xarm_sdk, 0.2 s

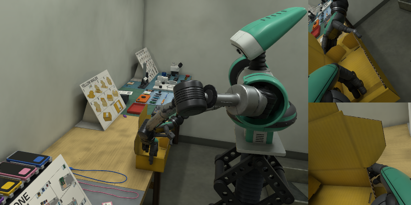R 438 -78 846, -1 81 -59, 100 2 0, 96, tips 10 -21 117, 22 122 114, 6 119 120, -12 114 117, -28 110 98. L 425 108 852, 0 1 -100, -4 100 1, 26, tips 15 -22 124, 23 -63 125, 7 -64 124, -10 -41 62, -21 -39 56. Base. Camera 204 1251 1540, 18 -92 -33, -97 -22 6
right.set_servo_cartesian([438.2, -78.4, 845.9, 179.8, -53.8, 91.3])
right.set_gripper_position(850)
right.move_thumb(9.9, -21.2, 117.0)
right.move_index(22.3, 121.9, 113.8)
right.move_middle(5.7, 119.0, 119.8)
right.move_ring(-12.5, 114.2, 117.4)
right.move_little(-27.7, 109.7, 98.4)
left.set_servo_cartesian([425.5, 108.0, 852.2, 179.2, -0.1, -178.0])
left.set_gripper_position(228)
left.move_thumb(14.9, -22.5, 123.8)
left.move_index(23.2, -62.7, 124.7)
left.move_middle(6.6, -63.7, 124.4)
left.move_ring(-9.6, -40.9, 62.4)
left.move_little(-21.0, -39.4, 56.4)
base.move(0.0, 0.0, 0.0)

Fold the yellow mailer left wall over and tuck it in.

right.set_servo_cartesian([438.4, -78.6, 846.1, 179.9, -53.6, 91.1])
right.move_thumb(9.1, -18.4, 117.7)
right.move_index(22.8, 119.7, 115.4)
right.move_middle(4.5, 108.8, 122.0)
right.move_ring(-12.6, 114.6, 117.0)
left.set_servo_cartesian([425.0, 109.2, 851.9, 179.2, -0.2, -178.0])
left.set_gripper_position(89)
left.move_thumb(15.9, -33.5, 121.8)
left.move_index(22.3, -56.3, 123.0)
left.move_middle(5.6, -58.7, 123.4)
left.move_ring(-9.7, -41.1, 62.4)
left.move_little(-20.9, -40.2, 55.7)
